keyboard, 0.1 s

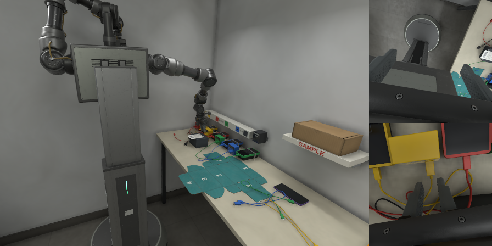R 180 577 1522, 25 95 15, 50 1 -86, 24. L -426 14 1271, 0 100 0, 90 0 43, 110. Base. Camera 653, 1 32 95, 100 -3 0

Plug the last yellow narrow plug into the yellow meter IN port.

R> a2 r8 s4 q9 x3
